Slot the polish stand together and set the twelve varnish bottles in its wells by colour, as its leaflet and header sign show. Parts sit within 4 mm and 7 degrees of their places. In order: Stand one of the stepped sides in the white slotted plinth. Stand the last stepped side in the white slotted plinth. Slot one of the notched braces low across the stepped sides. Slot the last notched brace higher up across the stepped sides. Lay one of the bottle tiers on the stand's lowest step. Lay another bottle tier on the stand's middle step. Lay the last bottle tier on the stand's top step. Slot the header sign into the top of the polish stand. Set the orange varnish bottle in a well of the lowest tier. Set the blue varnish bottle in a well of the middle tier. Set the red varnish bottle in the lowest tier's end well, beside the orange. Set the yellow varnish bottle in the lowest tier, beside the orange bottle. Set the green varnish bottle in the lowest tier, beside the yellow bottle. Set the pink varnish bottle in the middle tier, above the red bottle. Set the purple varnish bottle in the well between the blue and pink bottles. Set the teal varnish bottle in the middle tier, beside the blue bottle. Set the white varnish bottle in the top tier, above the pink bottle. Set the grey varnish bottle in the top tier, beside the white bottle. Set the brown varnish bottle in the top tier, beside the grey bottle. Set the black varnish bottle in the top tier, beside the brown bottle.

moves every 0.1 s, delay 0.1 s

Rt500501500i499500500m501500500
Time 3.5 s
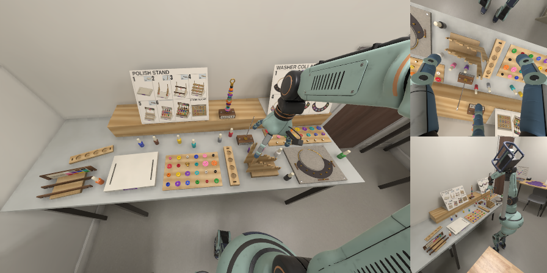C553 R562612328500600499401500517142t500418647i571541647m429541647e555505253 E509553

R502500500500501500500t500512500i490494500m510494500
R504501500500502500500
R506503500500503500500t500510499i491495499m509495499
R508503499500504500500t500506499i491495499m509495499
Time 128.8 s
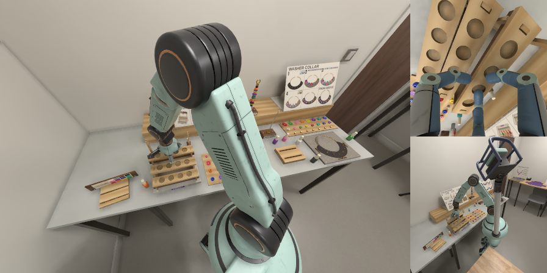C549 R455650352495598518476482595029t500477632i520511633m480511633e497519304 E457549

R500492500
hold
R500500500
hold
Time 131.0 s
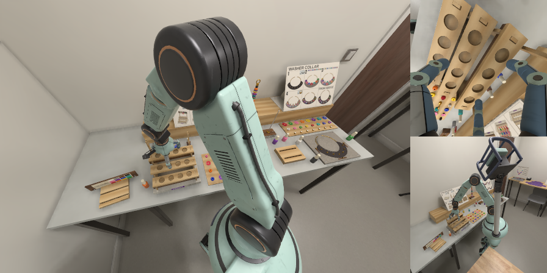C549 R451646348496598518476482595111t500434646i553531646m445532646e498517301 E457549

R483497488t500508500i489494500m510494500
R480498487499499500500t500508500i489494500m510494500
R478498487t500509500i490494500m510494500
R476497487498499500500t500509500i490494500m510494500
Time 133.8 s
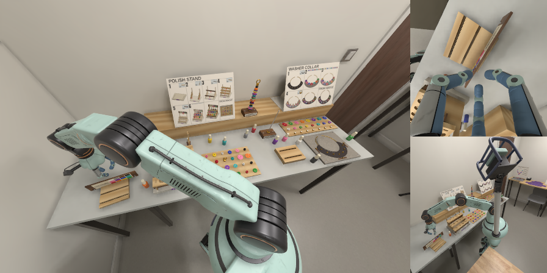C549 R378652328500600500465500593026t500479647i519511647m482511647e455559300 E457549

R491513500
R495512500
R498510500
R500507500
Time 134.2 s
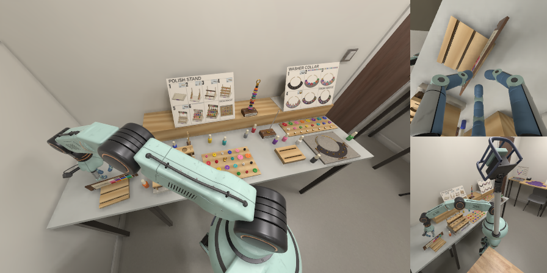C549 R374658328501600499465501594026t500479647i519511647m482511647e452567300 E457549

R500505500
hold
hold
hold
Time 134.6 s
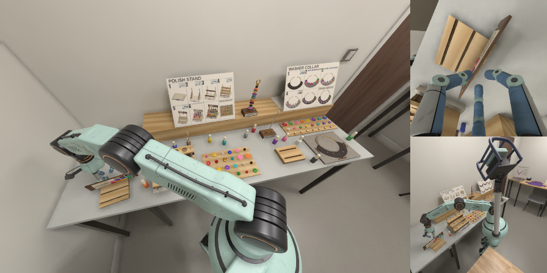C549 R374660328500600500465501594026t500479647i519511647m482511647e451568301 E457549

hold
hold
R500507500
R499515500500499500500t500501500i499500500m501499500
R499522501t500504499i495497498m505497498
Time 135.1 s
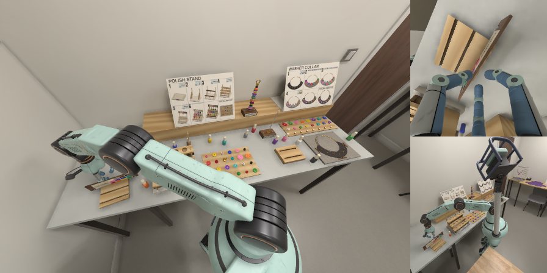C549 R374662328500600500465500593026t500479647i519511647m482511647e451569301 E457549

R499525501t500503500i497499500m502499500
R500522500t500506498i492496497m508495497
R500515500t500499500i501500500m499500500
R500508500t500499501i502501501m498501501
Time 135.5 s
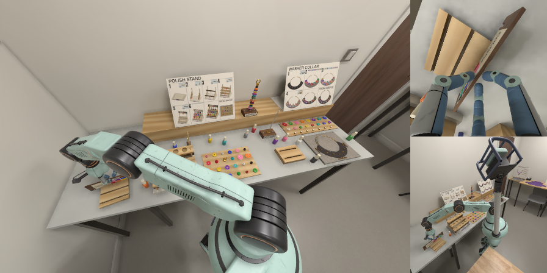C549 R374671328500600499464501593014t500484645i513508645m487507645e450575301 E457549

hold
hold
Rt500505500i497498500m504498500
Ri496498500
R500500500t500505500i496498500m504497500
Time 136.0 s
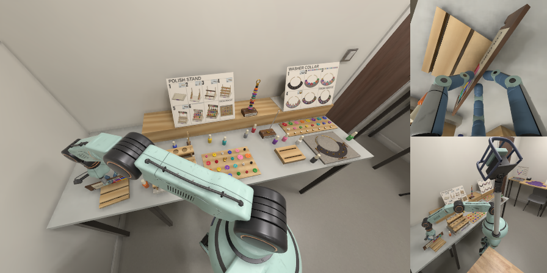C549 R374673328500600500464501593019t500483647i515509646m485509647e449576301 E457549

Rt500505500i496498500m504497500
Rt500501500i496497500m504497500
Ri496497500m500500499
Ri495497500m499500499
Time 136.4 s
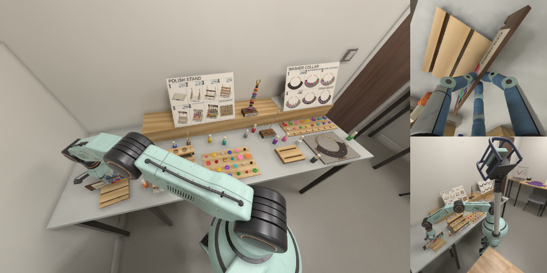C549 R374673328500600500464500593009t500487647i511507647m489507647e449576301 E457549

Ri495497499
Ri495496499
Rt500512494i487491491m513492493
Rt500523486i475484479m526485481
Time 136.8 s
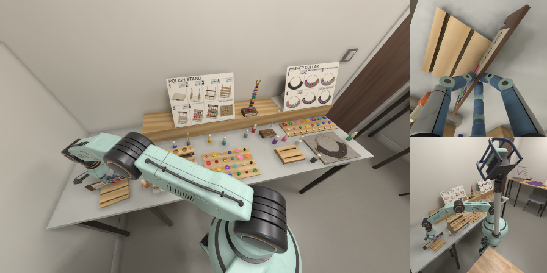C549 R374673328500600500464501593008t500486647i507505647m488507646e449576301 E457549

Rt500531479i469480468m532481471
hold
hold
Rt500528481i470480469
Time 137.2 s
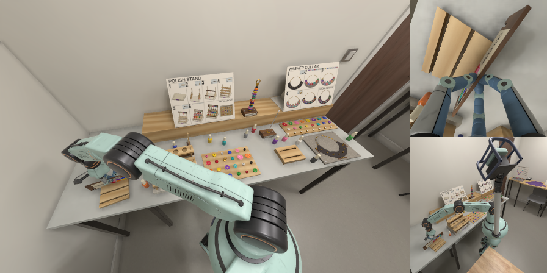C549 R374673328500600499464501593000t500489646i504505645m494505644e449576301 E457549

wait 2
R500491500
R501480500
R506467501
R513459503500501500500
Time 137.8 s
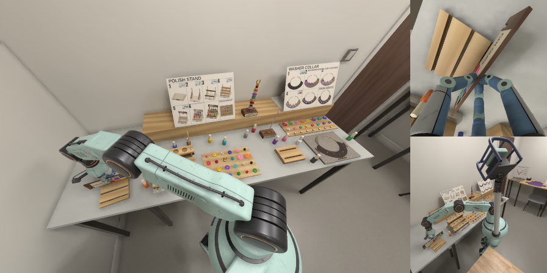C549 R374669328500600500464500593000t500489646i503505645m494505644e450573301 E457549

R522451506
R530447508500502499500
R536448510500502499500
R540450512499502499500
